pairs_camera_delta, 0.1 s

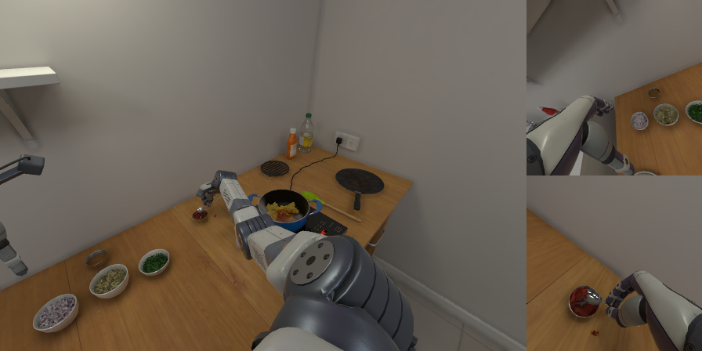R -252 127 969, -12 80 59, -72 -48 50, 2, tips 15 39 125, 24 55 125, 6 55 126, -11 43 57, -22 41 52. L -468 145 386, 0 84 55, 89 25 -38, 96, tips 15 12 123, 21 -106 124, 4 -106 125, -13 -107 122, -28 -104 102. Base. Head -63 33. Camera 1499, 0 -84 -55

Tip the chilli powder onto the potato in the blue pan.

R: position x=+0 y=+0 z=+0 grip=-2 thumb thumb_x=+0 thumb_y=+10 thumb_z=-3 index index_x=-1 index_y=-4 index_z=-2 middle middle_x=-1 middle_y=-6 middle_z=-3 ring ring_x=+0 ring_y=+0 ring_z=+0 little little_x=+1 little_y=+0 little_z=+0 | base forward=+0 left=+0 turn_left=+0.0
